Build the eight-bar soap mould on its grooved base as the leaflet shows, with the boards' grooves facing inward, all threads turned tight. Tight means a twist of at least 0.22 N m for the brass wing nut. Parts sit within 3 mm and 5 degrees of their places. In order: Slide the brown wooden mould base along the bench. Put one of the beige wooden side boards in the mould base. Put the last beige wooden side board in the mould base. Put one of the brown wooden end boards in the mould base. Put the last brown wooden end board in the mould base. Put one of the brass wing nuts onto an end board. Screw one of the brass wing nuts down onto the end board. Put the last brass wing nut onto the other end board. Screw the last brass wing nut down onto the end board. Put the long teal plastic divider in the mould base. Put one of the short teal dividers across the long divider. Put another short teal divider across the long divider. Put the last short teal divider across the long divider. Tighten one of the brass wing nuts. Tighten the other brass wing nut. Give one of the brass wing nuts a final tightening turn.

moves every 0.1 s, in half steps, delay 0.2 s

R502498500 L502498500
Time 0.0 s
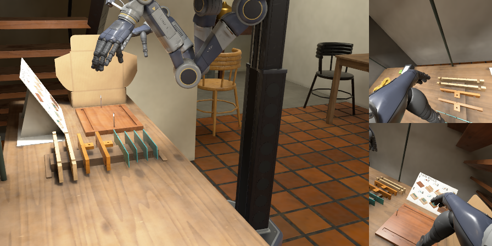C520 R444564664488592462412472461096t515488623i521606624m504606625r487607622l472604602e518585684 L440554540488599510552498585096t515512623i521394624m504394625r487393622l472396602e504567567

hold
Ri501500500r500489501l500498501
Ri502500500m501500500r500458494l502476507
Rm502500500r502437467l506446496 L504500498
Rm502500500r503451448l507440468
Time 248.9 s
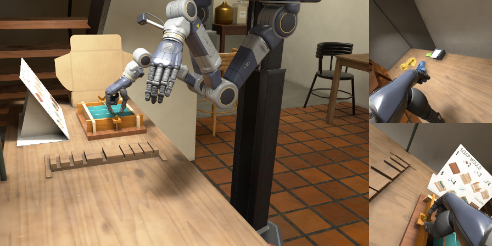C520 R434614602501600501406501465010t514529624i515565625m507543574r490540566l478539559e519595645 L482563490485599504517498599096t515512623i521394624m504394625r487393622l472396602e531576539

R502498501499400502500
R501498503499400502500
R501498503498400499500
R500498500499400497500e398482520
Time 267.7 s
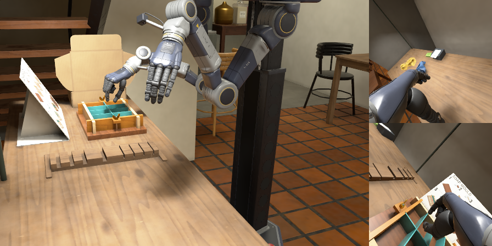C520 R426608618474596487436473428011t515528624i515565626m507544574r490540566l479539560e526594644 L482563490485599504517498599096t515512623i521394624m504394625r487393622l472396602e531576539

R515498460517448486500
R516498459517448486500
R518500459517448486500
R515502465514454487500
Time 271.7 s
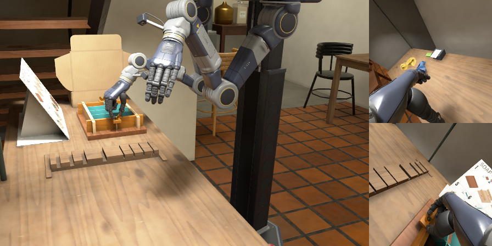C520 R433619601500600500418500443011t505528624i517563626m506544575r490540566l479539559e520595646 L482564490485599504517498599096t515512623i521394624m504394625r487393622l472396602e531576539

Rt517507499
Rt519508499i497499499
Rt520509499
Rt522509498
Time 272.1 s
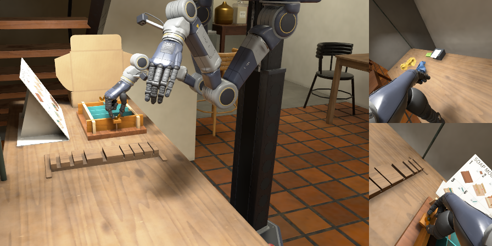C520 R433619601500600500414500448011t505527624i517563626m506544575r490540566l479539559e521595646 L482564490485599504517498599096t515512623i521394624m504394625r487393622l472396602e531576539

Rt522509498i497498499
R502500501500500500500t523509498
Rt523509497
R502498501t524510497i497497499
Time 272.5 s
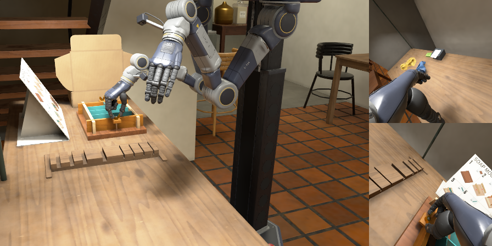C520 R433619601500600500415500448010t509529624i516564626m506544575r490540566l479539559e521595646 L482563490485599504517498599096t515512623i521394624m504394625r487393622l472396602e531576539

hold
Rt524511497
R503498499500502500500t524509497i497498499
R502498501500474500500
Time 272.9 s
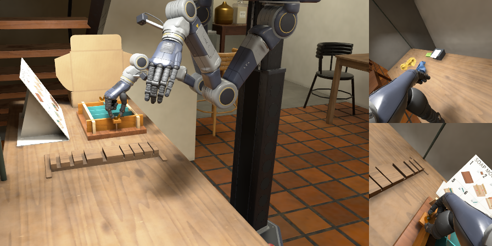C520 R433619602500600500415500447010t512529624i515564626m507544575r490540566l479539559e520595646 L482563490485599504517498599096t515512623i521394624m504394625r487393622l472396602e531576539

R501500503500436500500t523509496
R501500503500414500500t521509496
R503498499500410500500
R505496496500438500500t513506497i497498499
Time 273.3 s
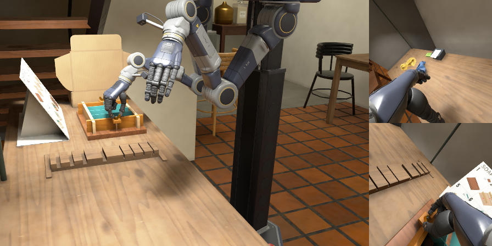C520 R433619602500600500430500428010t519530624i515565625m507544575r490540566l479539559e517595644 L482563490485599504517498599096t515512623i521394624m504394625r487393622l472396602e531576539

R507496495498474499500t506504498i497499499
Rt502503499i498501500
Rt500502499i499502500
R503498499500500500500t499502500i500501501
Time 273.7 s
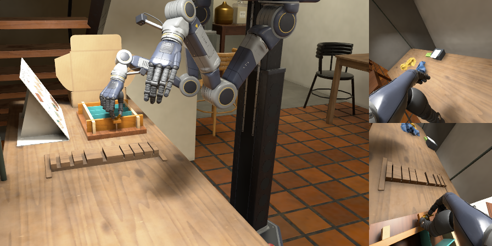C520 R432619602500600500469500405007t529532623i515563625m507544575r490540566l479539559e507595641 L481564490485599504517498599096t515512623i521394624m504394625r487393622l472396602e531576539

Rt498501500i500501500
Rt497500500
Rt496500501
Rt495498501i500502500
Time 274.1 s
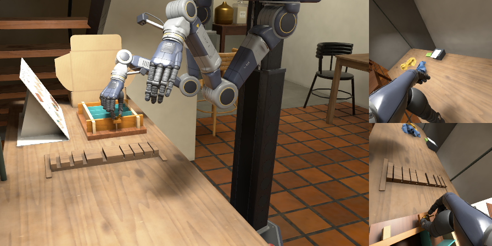C520 R432619602500600500469500405008t526531623i515565625m507544575r490540566l479539559e507595641 L482563490485599504517498599096t515512623i521394624m504394625r487393622l472396602e531576539

Rt493491501i500508500
Rt493490500
Rt495493500
Rt497497500
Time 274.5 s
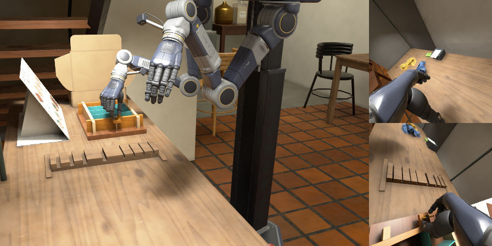C520 R432619602500600500469500405016t519526625i515570625m507544575r490540566l479539559e507595640 L482564490485599504517498599096t515512623i521394624m504394625r487393622l472396602e531576539

hold
hold
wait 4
R504486500
R505466498
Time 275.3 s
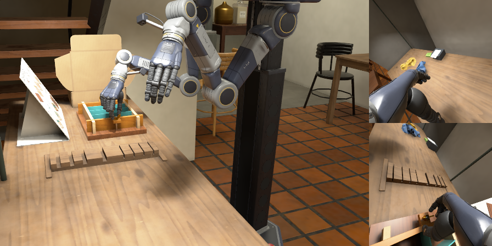C520 R432619602500600500469500405022t515521625i515573625m507544575r490540566l479539559e507595641 L482563490485599504517498599096t515512623i521394624m504394625r487393622l472396602e531576539

R507442499498500504500
R511424504494500511500
R518416510489500521500
R525412513482500533500
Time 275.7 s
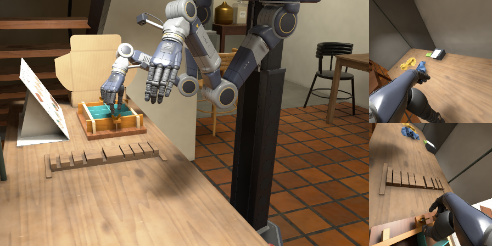C520 R433610602498600499469498405022t515521625i515573625m507544575r490540566l479539559e505595640 L482564490485599504517498599096t515512623i521394624m504394625r487393622l472396602e531576539

R529416514480500541500
R531422515480500541500
R525434513481500535500
R518448510485500528500
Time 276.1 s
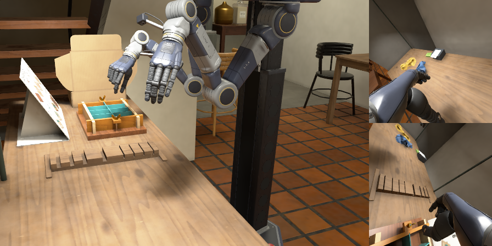C520 R437591604472595486472478406022t515521625i515573625m507544575r490540566l479539559e513595642 L482563490485599504517498599096t515512623i521394624m504394625r487393622l472396602e531576539

R511468506490500518500
R505488503
hold
hold
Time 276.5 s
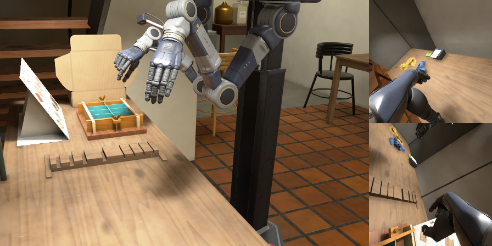C520 R440582606456587478477465409022t515521625i515573625m507544575r490540566l479539559e522595644 L482563490485599504517498599096t515512623i521394624m504394625r487393622l472396602e531576539

hold
hold
hold
hold
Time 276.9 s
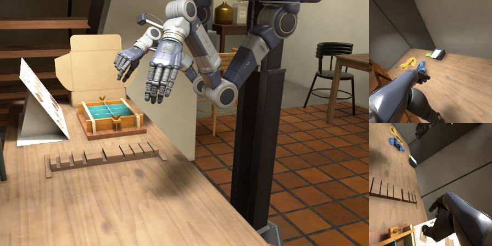C520 R440582605456587477477465409022t515521625i515573625m507544575r490540566l479539559e523595644 L482563490485599504517498599096t515512623i521394624m504394625r487393622l472396602e531576539

hold
hold
hold
hold
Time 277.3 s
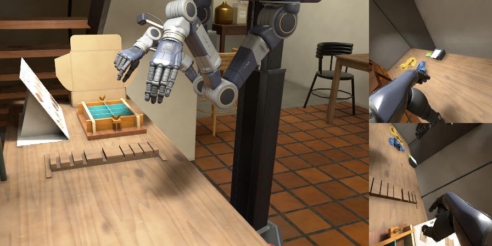C520 R440582605456587477477465409022t515521625i515573625m507544575r490540566l479539559e523595644 L482563490485599504517498599096t515512623i521394624m504394625r487393622l472396602e531576539

done
